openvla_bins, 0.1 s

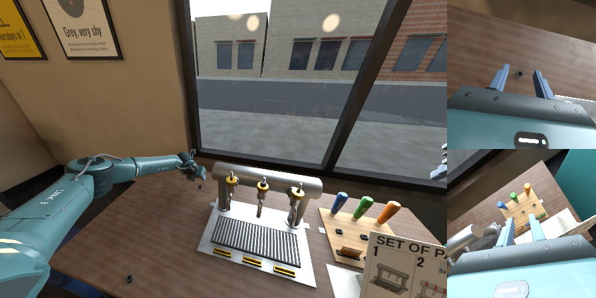R 513 66 335, 31 52 80, 82 29 -50, 31. L -132 151 792, 14 49 86, 96 15 -23, 51. Base. Head 15 30. Camera 606, 0 -86 -51

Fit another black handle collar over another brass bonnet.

128 128 128 128 128 128 72 128 133 131 128 128 128 118 128 128 128 128 128
